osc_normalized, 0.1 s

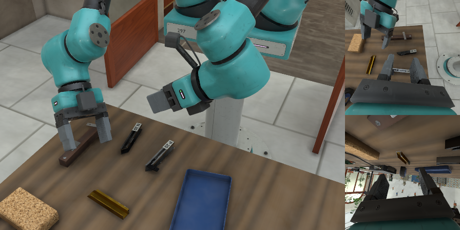R 901 -81 95, 51 49 -70, -83 48 -27, 72. L 797 44 166, -1 -81 -59, -96 18 -23, 40. Camera 1355 298 625, -72 -30 -63, -38 92 0

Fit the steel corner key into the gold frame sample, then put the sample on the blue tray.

[0.056, 0.042, -0.034, 0.076, 0.028, -0.073, -0.53, 0.013, -0.023, -0.016, -0.021, -0.047, -0.030, 0.15]
